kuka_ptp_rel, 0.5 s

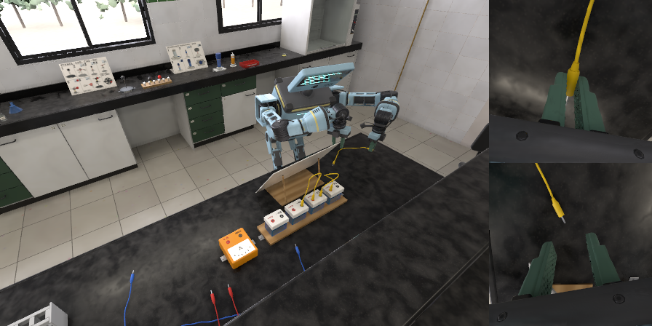R joints 126 11 -73 88 94 -101 -45, 497 20 151, 6 14 -99, 83 54 13, 34. L joints 136 47 -97 101 101 -93 -100, 519 248 86, 1 0 -100, -45 89 -1, 10. Torso joints 374. Base. Camera 1438 -790 956, -75 21 -63, 29 96 -3

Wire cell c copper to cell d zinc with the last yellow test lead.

R: PTP_REL {A1 2.27, A2 -6.21, A3 -13.42, A4 0.13, A5 -4.27, A6 0.29, A7 -6.72}
L: PTP_REL {A1 -0.17, A2 -0.10, A3 -0.10, A4 -0.02, A5 -0.09, A6 0.13, A7 0.06}
L: GRIP(0.0)
SET_torso({t1 1.0})
